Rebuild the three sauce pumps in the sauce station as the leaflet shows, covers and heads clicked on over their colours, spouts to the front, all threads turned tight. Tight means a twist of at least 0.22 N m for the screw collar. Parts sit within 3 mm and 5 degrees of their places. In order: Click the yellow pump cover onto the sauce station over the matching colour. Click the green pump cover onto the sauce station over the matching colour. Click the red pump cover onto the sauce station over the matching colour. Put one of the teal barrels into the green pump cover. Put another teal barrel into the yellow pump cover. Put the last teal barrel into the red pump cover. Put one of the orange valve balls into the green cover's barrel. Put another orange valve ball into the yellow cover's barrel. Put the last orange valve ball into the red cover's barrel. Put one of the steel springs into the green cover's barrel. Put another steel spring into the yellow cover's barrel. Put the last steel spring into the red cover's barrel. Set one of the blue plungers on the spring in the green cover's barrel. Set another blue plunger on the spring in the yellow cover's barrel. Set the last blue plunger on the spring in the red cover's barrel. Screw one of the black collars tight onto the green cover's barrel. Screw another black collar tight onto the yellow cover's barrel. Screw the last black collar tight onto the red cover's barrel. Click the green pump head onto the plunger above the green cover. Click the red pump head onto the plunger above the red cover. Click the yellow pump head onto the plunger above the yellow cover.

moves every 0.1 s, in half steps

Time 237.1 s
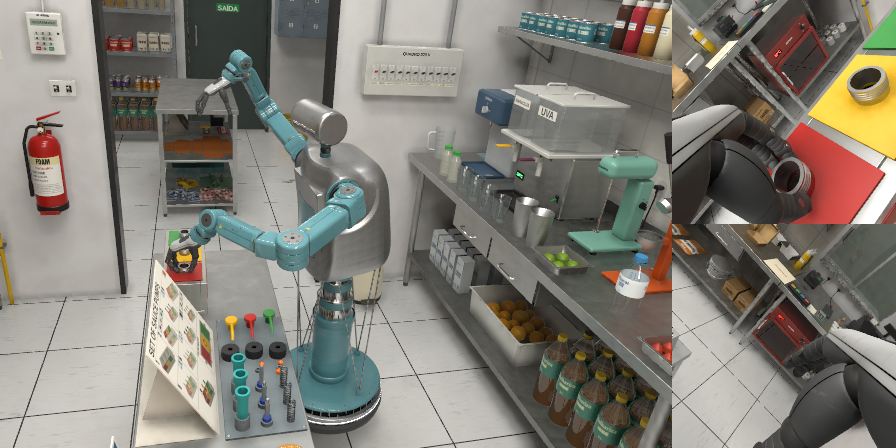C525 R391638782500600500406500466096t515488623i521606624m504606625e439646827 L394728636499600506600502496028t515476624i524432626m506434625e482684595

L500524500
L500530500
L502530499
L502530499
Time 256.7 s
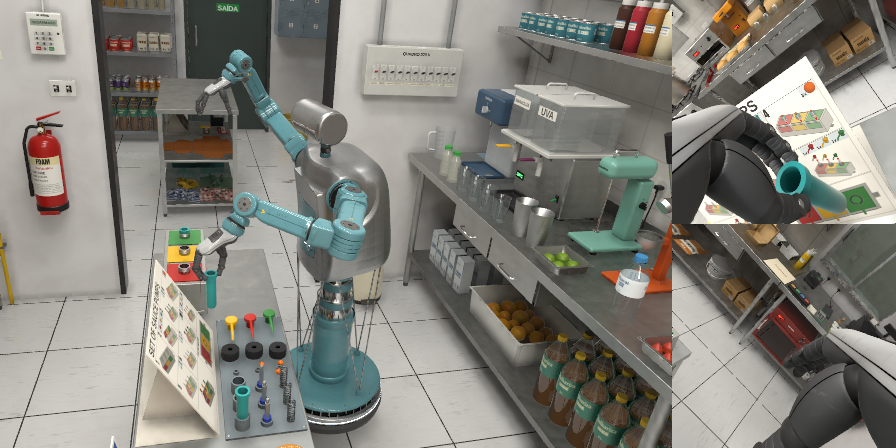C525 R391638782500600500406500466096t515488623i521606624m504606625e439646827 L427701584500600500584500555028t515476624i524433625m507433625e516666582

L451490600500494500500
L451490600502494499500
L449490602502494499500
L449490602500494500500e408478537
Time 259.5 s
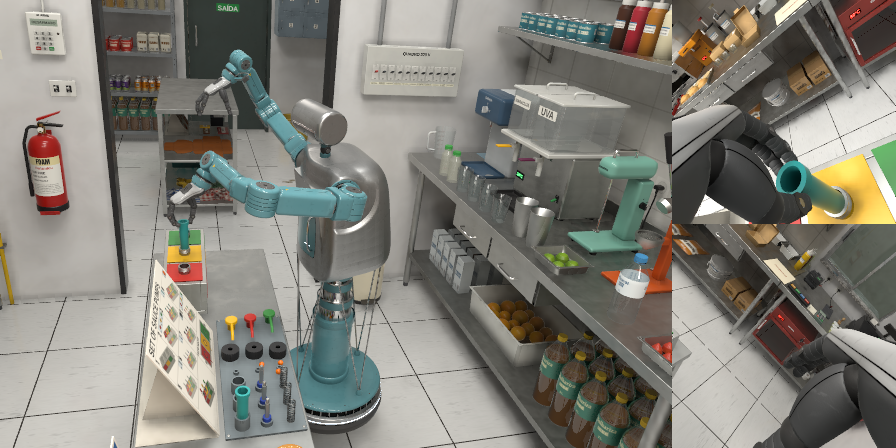C525 R391638782500600500406500466096t515488623i521606624m504606625e439646827 L387702666500600501587499549028t516475624i524432625m507433625e457659623

L500504500500522500500
hold
hold
hold
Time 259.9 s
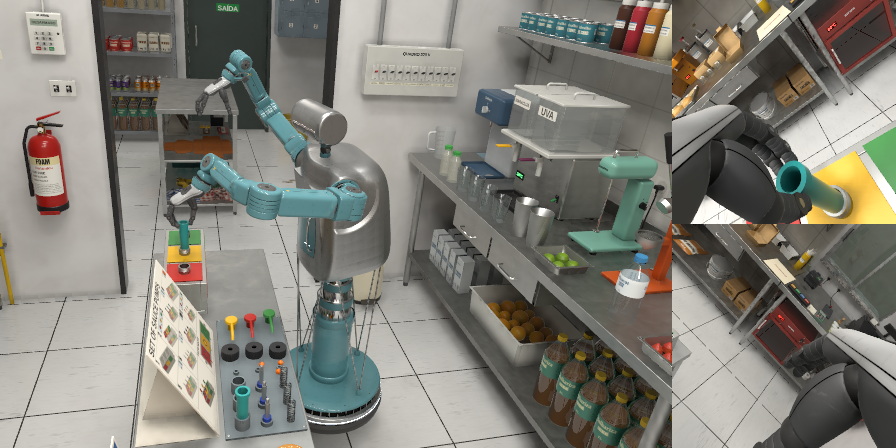C525 R391639782500600500406500466096t515488623i521606624m504606625e439646827 L387703666500600501592499540028t516475624i524432625m507433625e458659621

L500528500
L500558500
L500582500
L500586500
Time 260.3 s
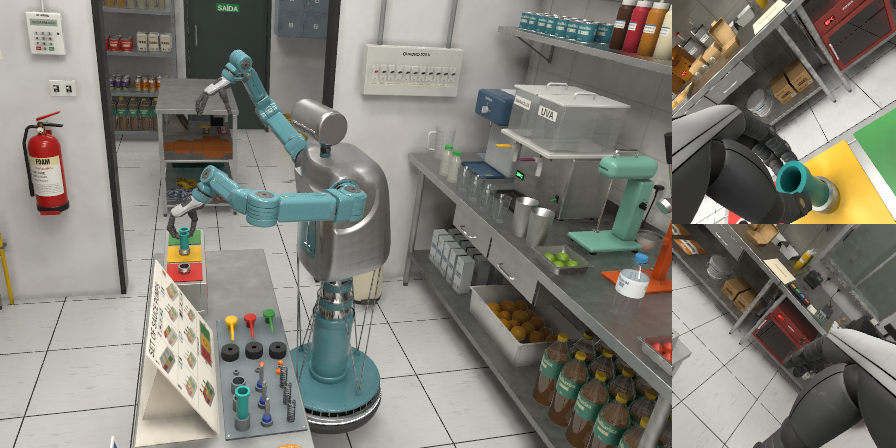C525 R391639782500600500406500466096t515488623i521606624m504606625e439646827 L387716666501600501592499540028t516475624i524432625m507433625e458665620

L500572500e499532498
L500546500
L500522500
hold
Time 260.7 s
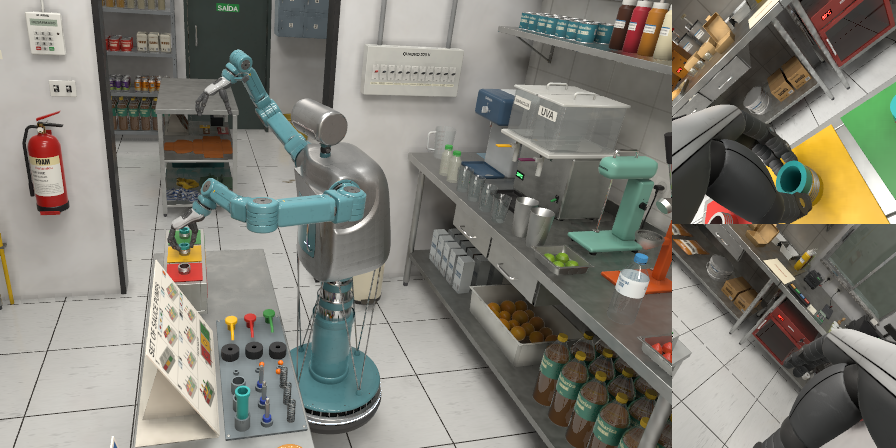C525 R391638782500600500406500466096t515488623i521606624m504606625e439646827 L387724666500600501592499540028t516475624i524432625m507433625e458670620

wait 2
Lt500491498i499505499m500504499
L500498500t500501500i500501500m500501500
Li500499500m500499500
L500498500t500501500i500498500m500498500
L500496500t500501500i500497500m500497500
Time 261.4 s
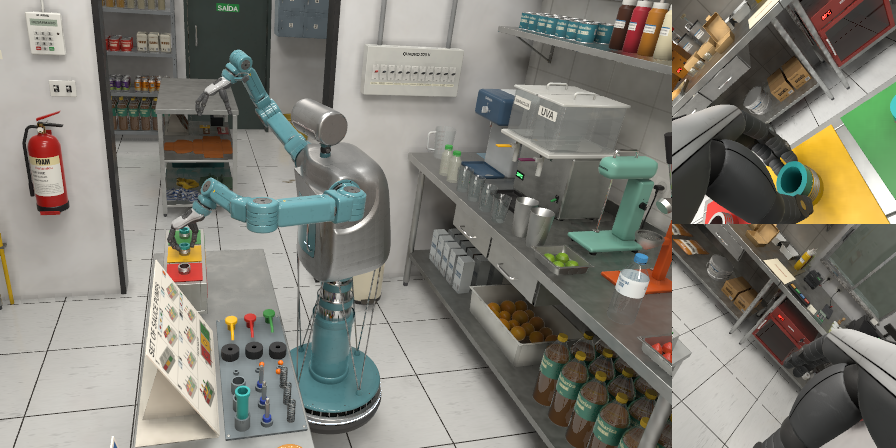C525 R391639782500600500406500466096t515488623i521606624m504606625e439646827 L387724666500600501592499540032t516478624i524430625m507431625e458670620

L502492499t500502500i500497500m500497500
L505478491500498500500t500508500i500492500m500491500
L509466480500496500500t500512500i500488500m500487500
L520464455500494500500t500510500
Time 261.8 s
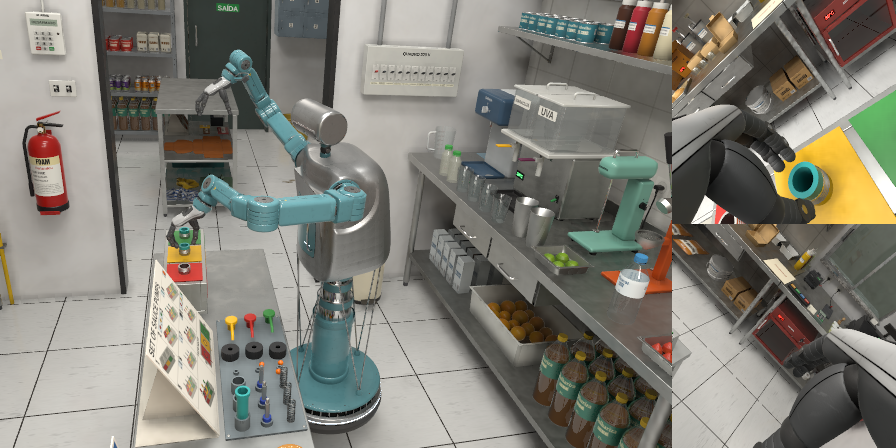C525 R391639782500600500406500466096t515488623i521606624m504606625e439646827 L388720664500600501591499542046t516484625i524423626m507423625e459668618

L534472431500492500500
L543482410500488500500e553488433
L546488402500488500500e562490431
L547494399499488498500e566494435
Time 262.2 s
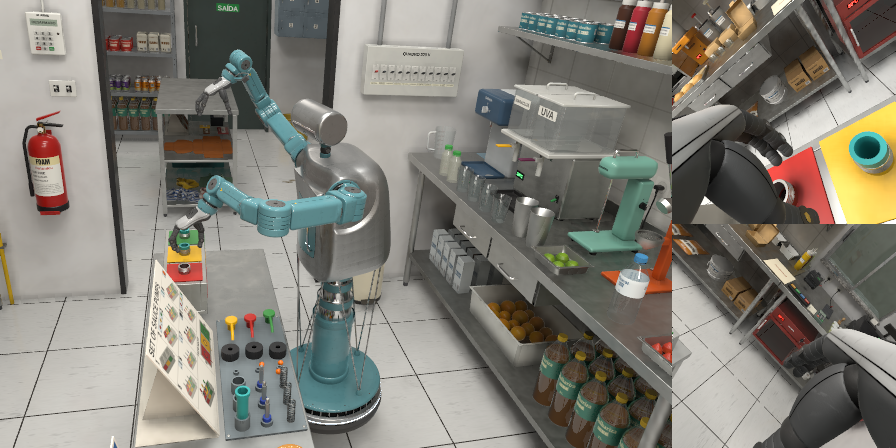C525 R391639782500600500406500466096t515488623i521606624m504606625e439646827 L396715647500600501588500548058t515490625i524417626m507417625e469665605

L547496399499488498500e568500441
L547498399499488498500e572502446
L547502399500488500500e576502450
L547502399502486499500
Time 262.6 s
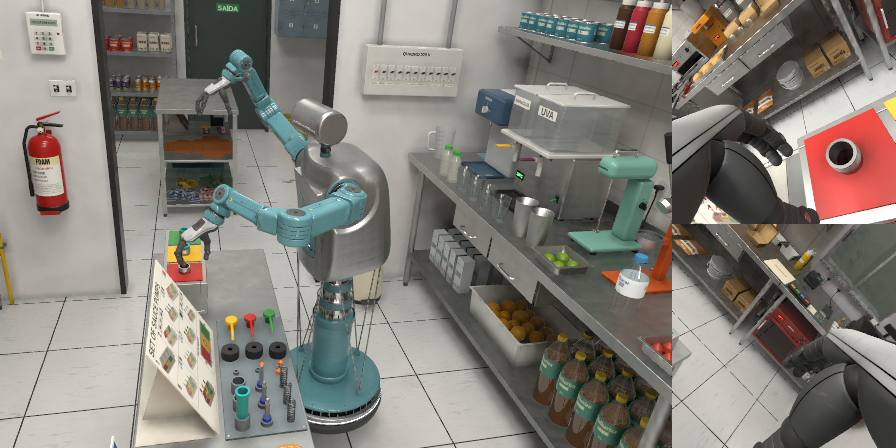C525 R391638782500600500406500466096t515488623i521606624m504606625e439646828 L405715628500600501584500555058t515490625i524417626m507417625e485666593

L548502398499486498500
L547502399499488498500
L547502399500488500500
L548502398500488500500
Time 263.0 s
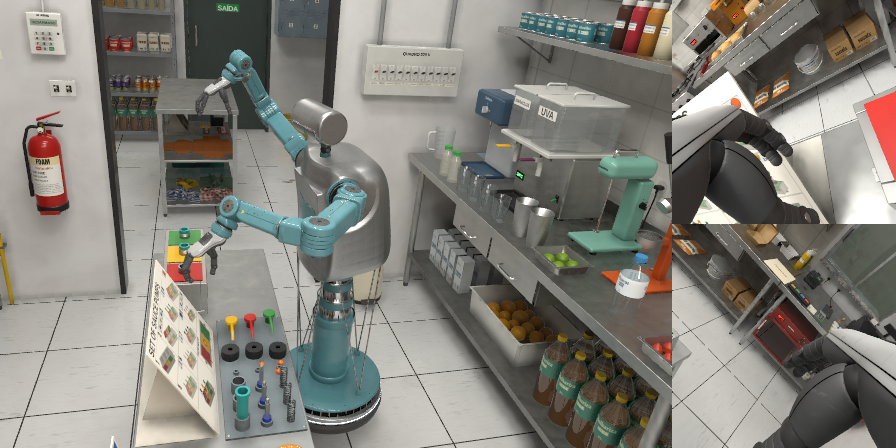C525 R391639782500600500406500466096t515488623i521606624m504606625e439646828 L416715603500600501577499563058t515490625i524417626m507417625e501668585

L548502398500488500500e570502484
L547502399499488498500e565502488
L547500399499488498500e560504492
L547500399500486500500e553504495
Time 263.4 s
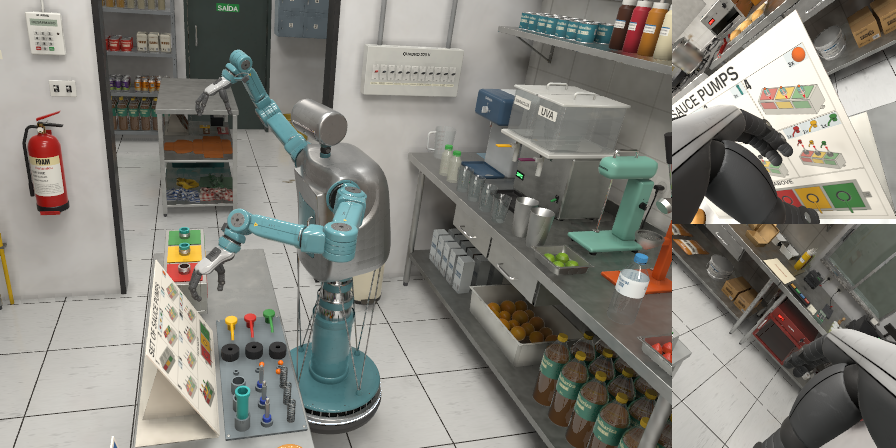C525 R391639782500600500406500466096t515488623i521606624m504606625e439647827 L426716581500600501572499570058t515490625i524417626m507417625e516669582

L548500398500486500500
L548502398498488501500
L547504399498488501500
L547502399500488500500
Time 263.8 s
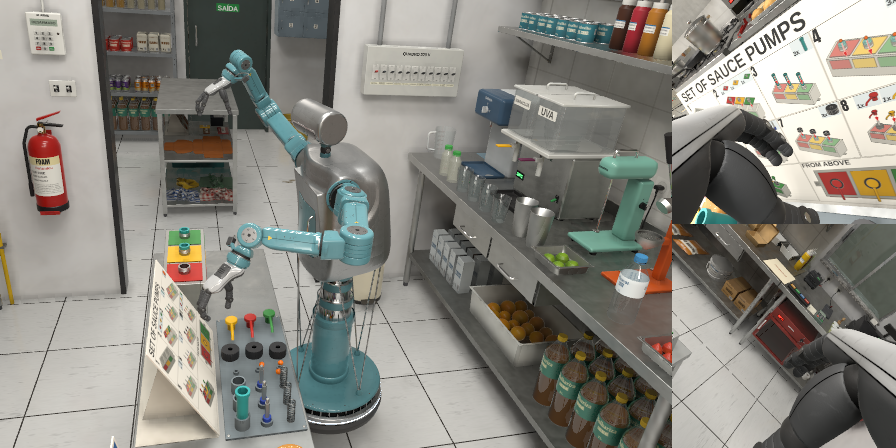C525 R391638782500600500406500466096t515488623i521606624m504606625e439646827 L436716560500600501565500576058t515490625i524417626m507417625e526670582

L547500399499488498500
L547502399497488500500
L548502398498486501500
L548504398500486500500
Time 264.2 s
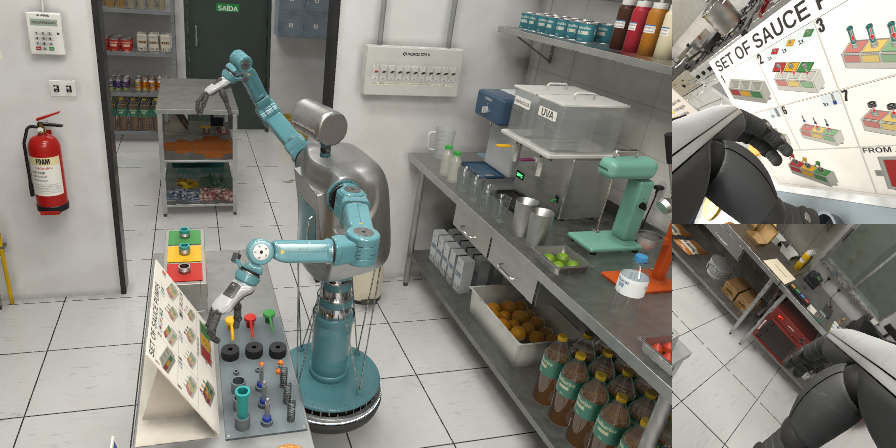C525 R391639782500600500406500466096t515488623i521606624m504606625e439646827 L446716538500600501557499582058t515490625i524417626m507417625e529671582

L547506399499488498500
L545508401497488500500e482494497
L543512402498488501500
L541518409498488501500
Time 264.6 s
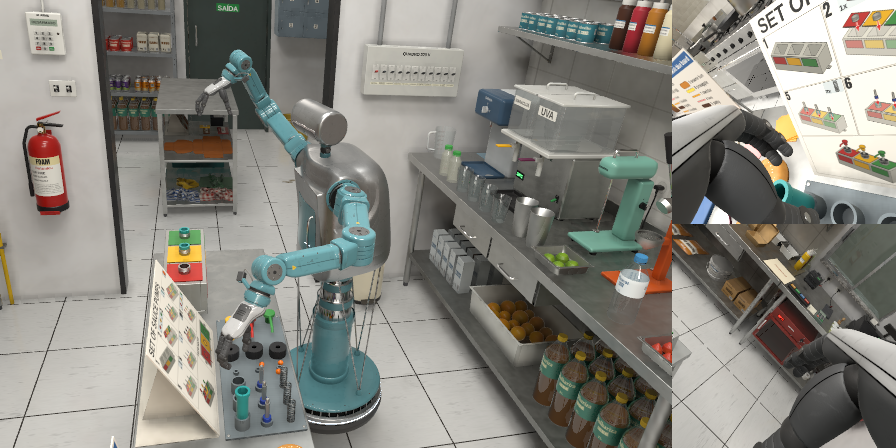C525 R391639782500600500406500466096t515488623i521606624m504606625e439646827 L455718519500600501551499586058t515490625i524417626m507417625e526670582

L536528424497490500500
L523532450497492500500
L512532474
L504520489
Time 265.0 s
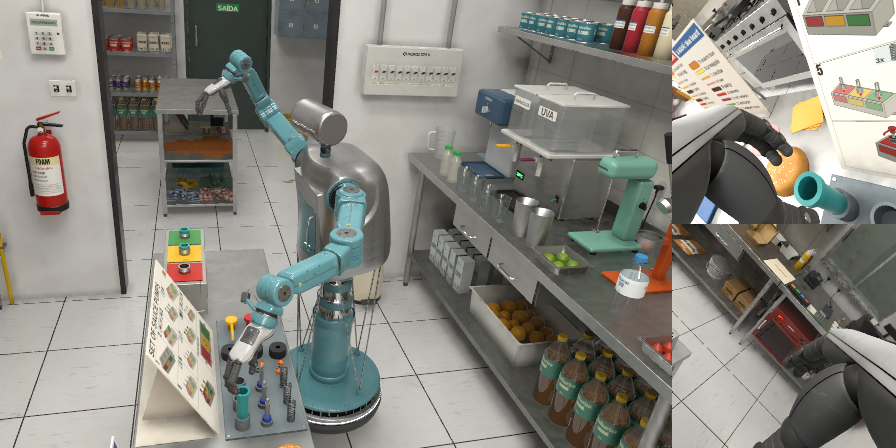C525 R391638782500600500406500466096t515488623i521606624m504606625e439646827 L461724505500600500545500589058t515490625i524417626m507417625e519673582

L500508497500498500500
hold
L498500501
L498502501t500496500i500503500m500503500
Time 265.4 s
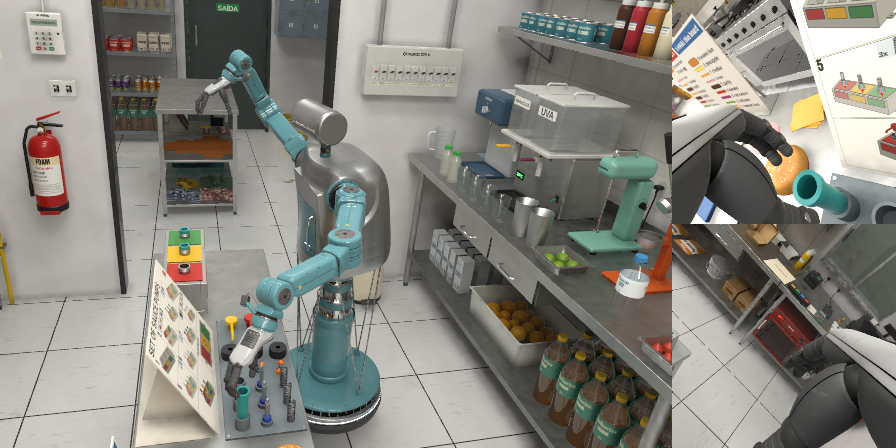C525 R391638782500600500406500466096t515488623i521606624m504606625e439646827 L462725504500600500544500590058t515490625i524417626m507417625e518673582

L498512501t500493500i500505500m500505500
L500526503
L500530503i500505500m500505500
L500526500t500496500i500505500m500505500
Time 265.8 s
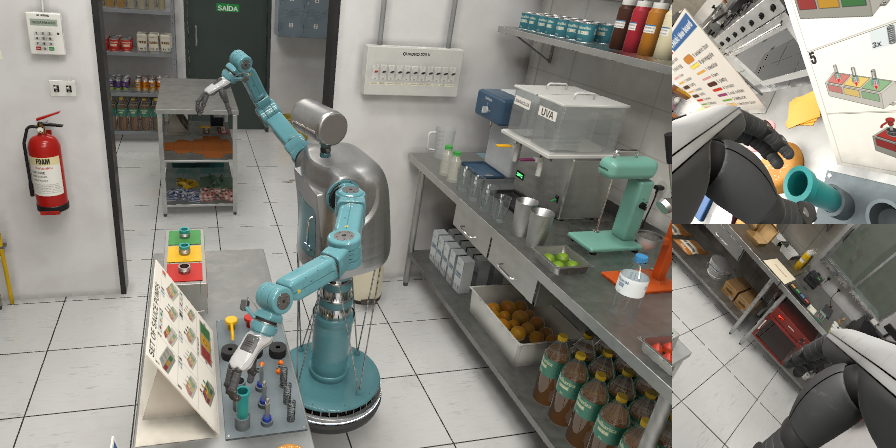C525 R391638782500600500406500466096t515488623i521606624m504606625e439646827 L461730505500600500544500590047t516483625i524422626m507422625e518674582

L500518500i500505500m500505500
L500510500t500496500i500505500m500505500
Lt499496500i500505500m500505500
Lt499496500i500505500m500505500
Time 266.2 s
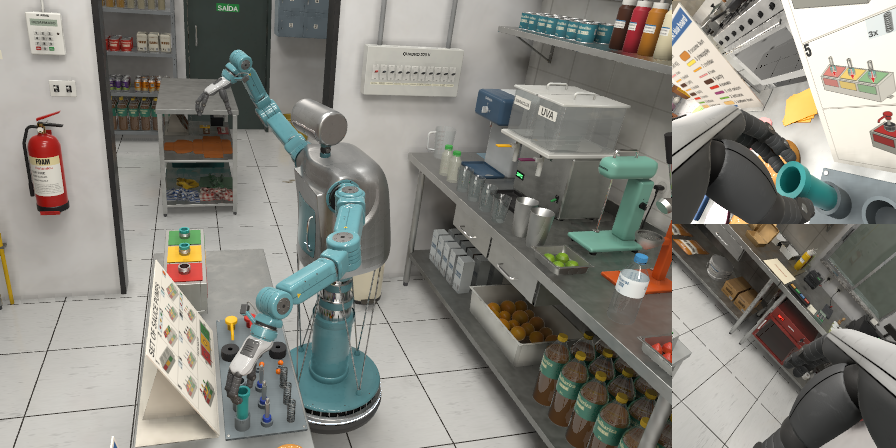C525 R391638782500600500406500466096t515488623i521606624m504606625e439646827 L461732505500600500544500590038t516480625i524427626m507427625e518675582

Lt500496500i500506500m500505500
Lt500495500i500506500m500505500
Lt500500499i500501500m500505500
L500498500t500496499i500503499m500501499
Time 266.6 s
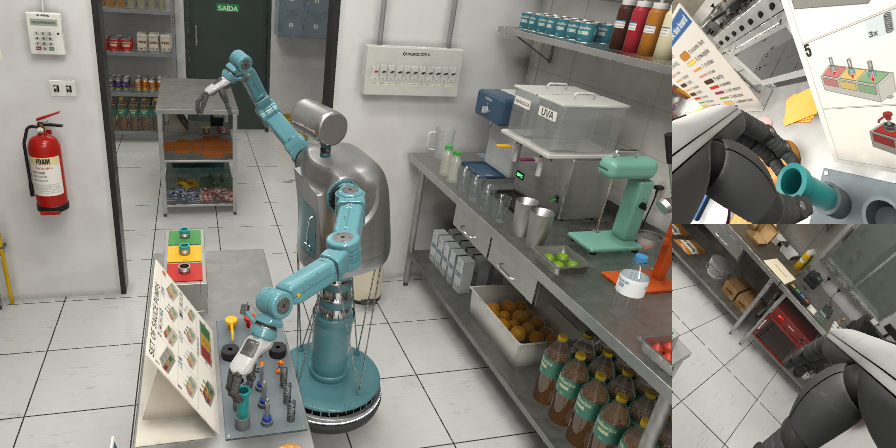C525 R391638782500600500406500466096t515488623i521606624m504606625e439646827 L461732505500600500544500590031t515479625i524432626m507433626e518675582

L500482500t501488497i499506498m500504498
L500460500t502480495i499509497m499506497
L500436500t502478494i499510497m499508497
L498424504500502500500t502480495
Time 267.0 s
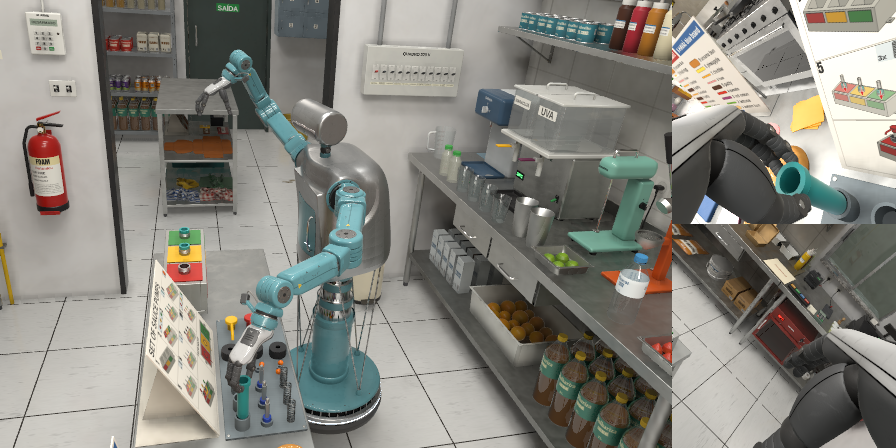C525 R391638782500600500406500466096t515488623i521606624m504606625e439646827 L461722505500600500544500590028t515476624i524433625m506433625e519673582

L488428523500506500500m500509497
L476440546500510500500
L464454569500512500500
L455468587500514500500
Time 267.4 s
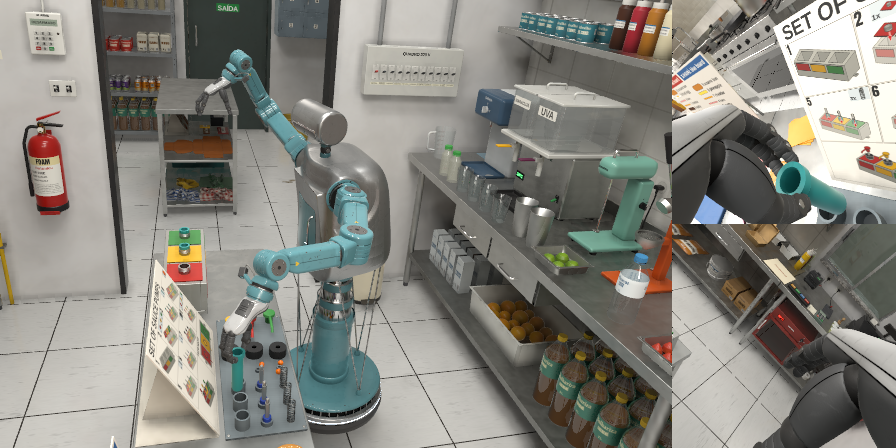C525 R391638782500600500406500466096t515488623i521606624m504606625e439646827 L457711514500600500550500587028t515476624i525433625m506433625e524669582

L451480595500514500500e526492500
L450484596502514499500e514490501
L448486597502516499500
L449488599502516499500
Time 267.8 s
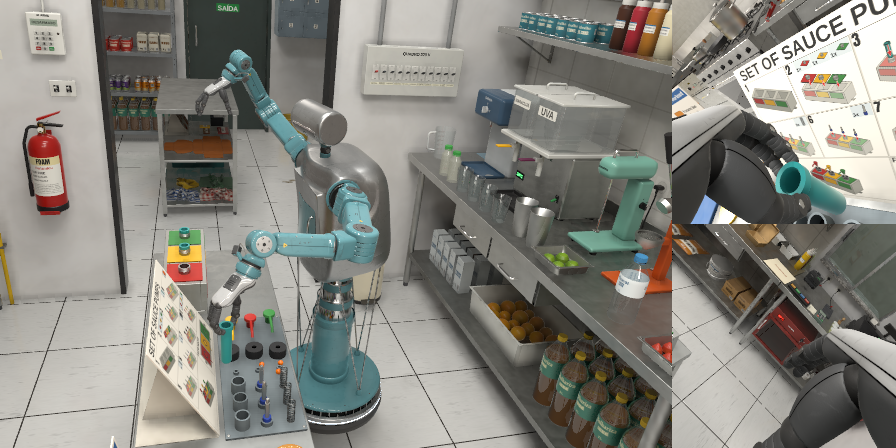C525 R391639782500600500406500466096t515488623i521606624m504606625e439646827 L445707537500600499560501580028t515476624i525433625m506433625e528668582

L449486599503514500500
L448486597503514500500
L448486597503516500500
L448486597500516500500
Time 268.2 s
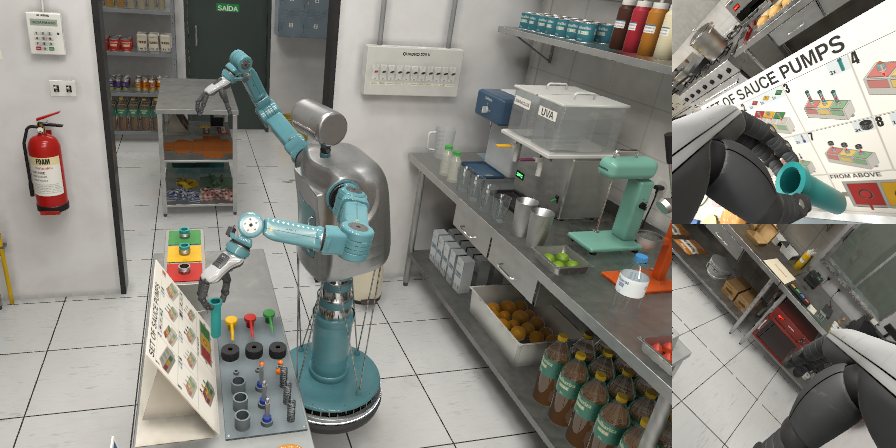C525 R391638782500600500406500466096t515488623i521606624m504606625e439646827 L434704558500600500568500573028t515476624i525433625m506433625e524667582

L449486599500514500500e464482501
L448486597502514499500e461482503
L450484596502514499500
L450486596502514499500
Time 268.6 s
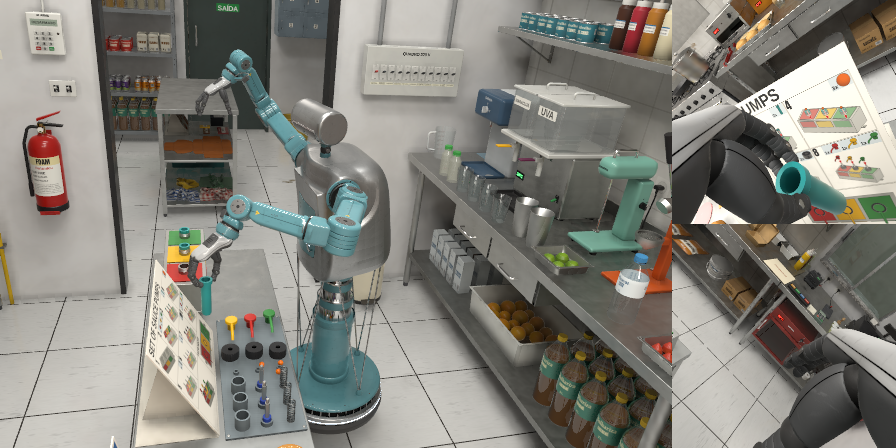C525 R391638782500600500406500466096t515488623i521606624m504606625e439646827 L423701578501600500575500566028t515476624i525433625m506433625e515664583

L448486597501516502500
L449486599501516502500
L451484598500514500500e437478518
L450486596500514500500
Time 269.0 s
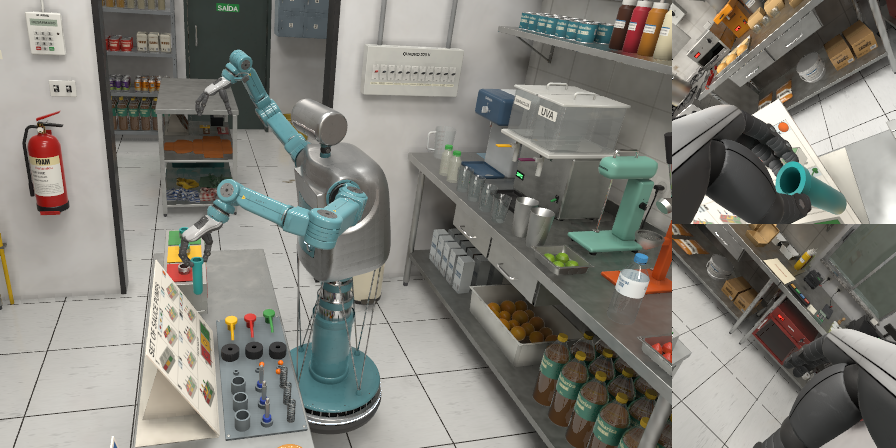C525 R391639782500600500406500466096t515488623i521606624m504606625e439646827 L413698600500600499582500557028t515476624i525433625m506433625e502661586

L448486597501514502500
L448486597503516500500
L450486596500516500500e430482537
L451488595500514500500e433478542
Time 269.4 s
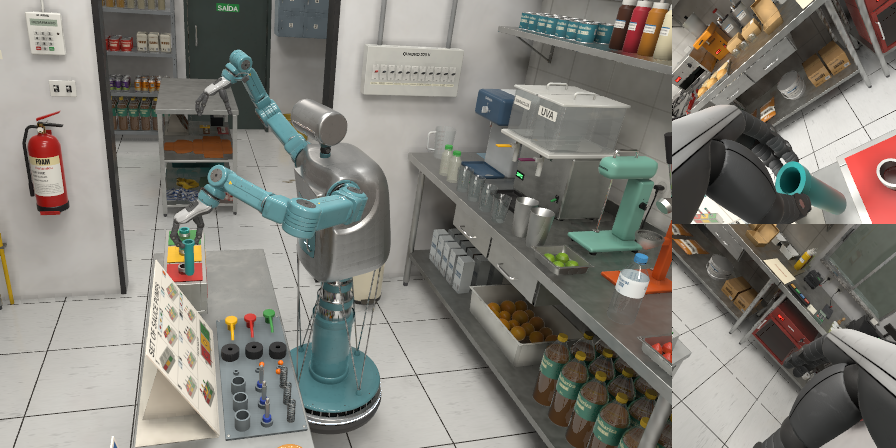C525 R391639782500600500406500466096t515488623i521606624m504606625e439646827 L402695620500600500588500548028t515476624i525433625m506433625e487658592

L455492589500512500500
L460496577501512502500
L472510554501510502500
L483518532500506500500i498511497m500508497
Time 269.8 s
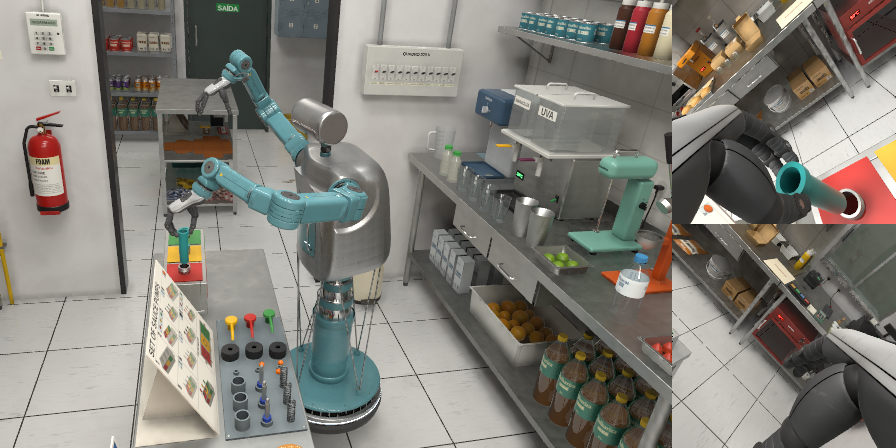C525 R391639782500600500406500466096t515488623i521606624m504606625e439646828 L394695635500600500591500541028t515476624i525433625m506433625e476656600

L493514514
hold
hold
hold
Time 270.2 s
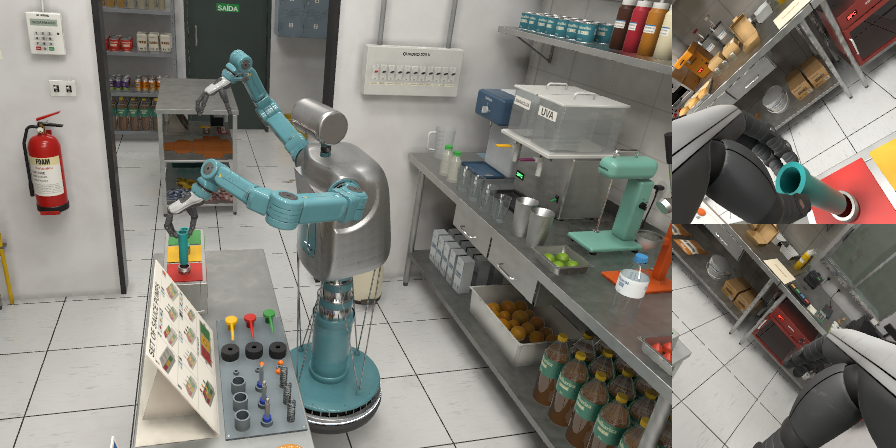C525 R391638782500600500406500466096t515488623i521606624m504606625e439646828 L394697636500600500591500540028t515476624i524433625m506433625e475657601

L502510499501500502500
L502520499503502500500
L500522497503508500500
L499516498501516502500
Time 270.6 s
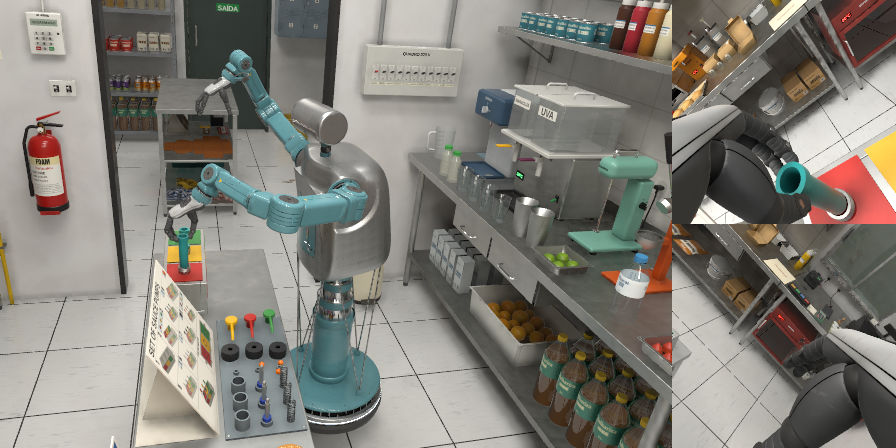C525 R391638782500600500406500466096t515488623i521606624m504606625e439646828 L394700636500600501592499538028t515476624i524433625m506433625e476659600

L500512500500526500500
L501510502500534500500
L500508500500536500500
L500506500500534500500e514506489
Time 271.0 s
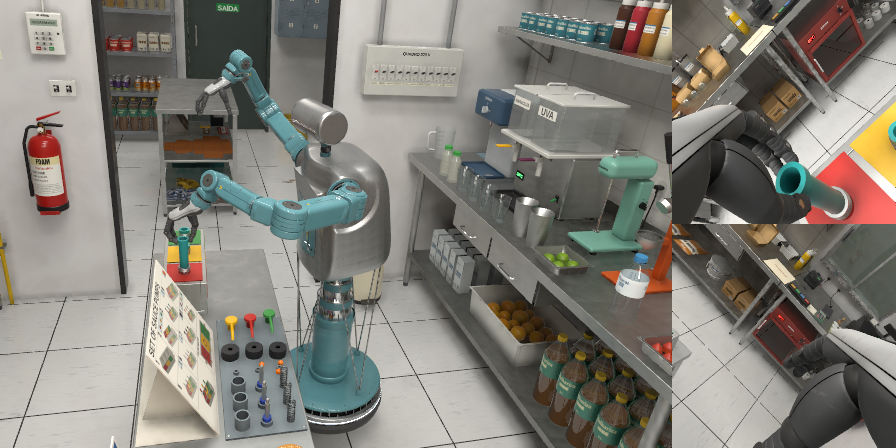C525 R391638782500600500406500466096t515488623i521606624m504606625e439646828 L394702636500600501599500513028t515476624i524433625m506433625e478662597

L500504500501522502500
hold
hold
L500528500
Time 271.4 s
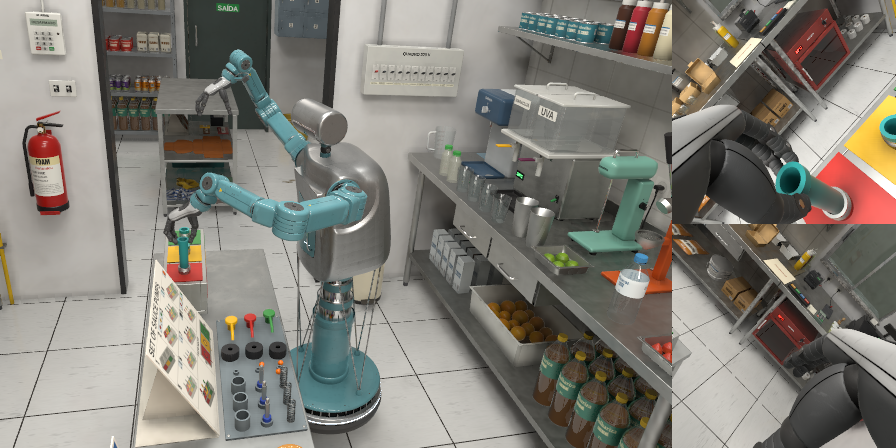C525 R391638782500600500406500466096t515488623i521606624m504606625e439646828 L394703636499600502600500507028t515476624i524433625m506433625e480662596

L500558500499500498500
L500582500
L501588502
L501572502e499528498
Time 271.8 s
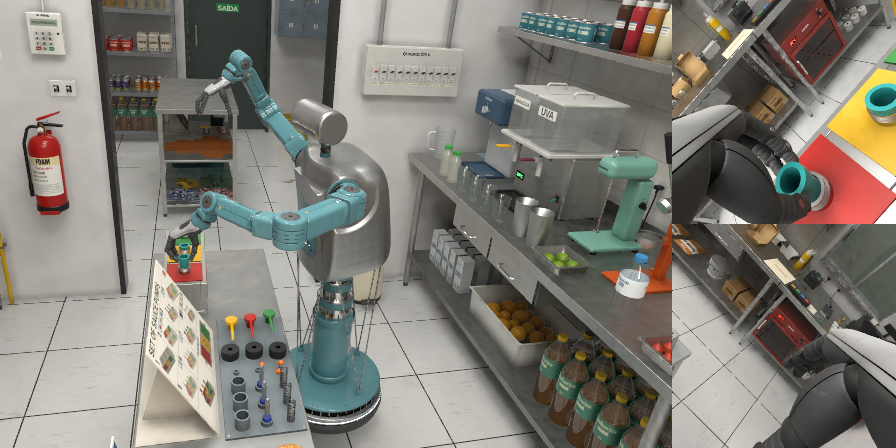C525 R391639782500600500406500466096t515488623i521606624m504606625e439646828 L394720636501600501600499507028t515476624i524433625m506433625e479669596

L500546500
L500522500
hold
hold
hold
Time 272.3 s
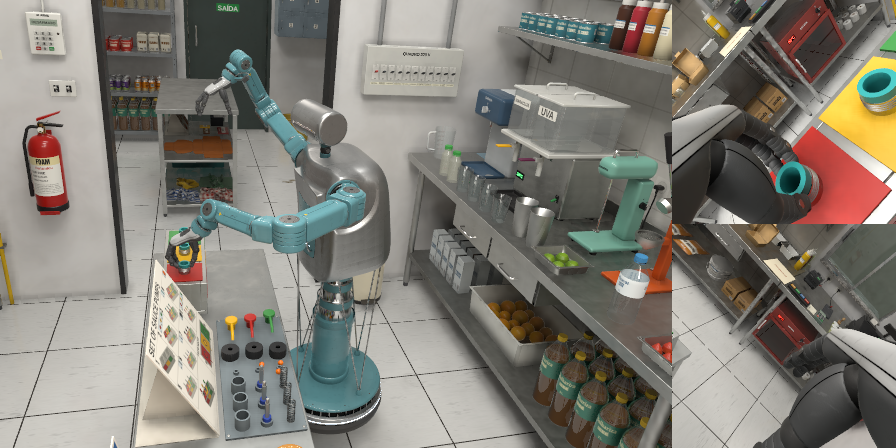C525 R391638782500600500406500466096t515488623i521606624m504606625e439646827 L394724636500600501600500507028t515476624i524433625m506433625e479672596

Lt501486497i498508498m500506498
L500498500t500495499i499503499m500502499
Lt500501500i500499500m500499500
L500498500t500501500m500499500
L500496500t500501500i500498500m500498500
L502492499t500502500i500498500m500498500
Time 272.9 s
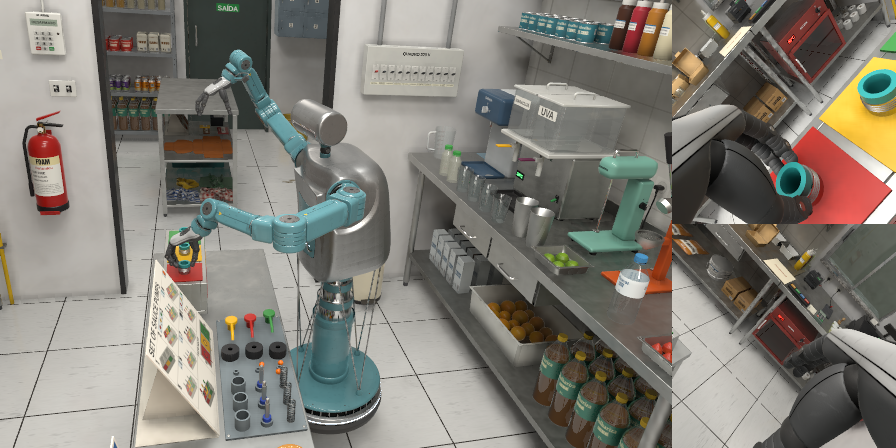C525 R391639782500600500406500466096t515488623i521606624m504606625e439646827 L394724636500600501600500507032t515478624i524430625m506431625e479671596

L505476496t500505500i500493500m500493500
L511464488t500506500i500493500m500493500
L527470473500498500500t500504500
L546484455500496500500m500497500
